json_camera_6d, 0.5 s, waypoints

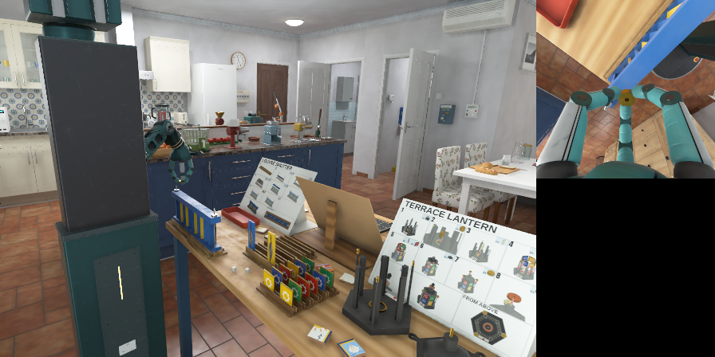R -376 8 1410, -1 97 25, -68 18 -71, 21, tips 0 -17 152, 17 10 152, -17 10 152. Base. Camera 589, 2 -97 -25
{"arm": {"position": [-0.376, 0.008, 1.410], "rotation": [0.734, 0.177, -0.655, -0.679, 0.181, -0.711], "gripper": 0.021, "thumb": [0.000, -0.017, 0.152], "index": [0.017, 0.010, 0.152], "middle": [-0.017, 0.010, 0.152]}, "base": [0.000, 0.000, 0.000]}

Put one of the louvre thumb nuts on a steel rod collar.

{"arm": {"position": [-0.416, -0.007, 1.463], "rotation": [0.862, 0.144, -0.486, -0.507, 0.218, -0.834], "gripper": 0.006, "thumb": [0.000, -0.008, 0.149], "index": [0.006, 0.003, 0.147], "middle": [-0.006, 0.004, 0.147]}, "base": [0.000, 0.000, 0.001]}
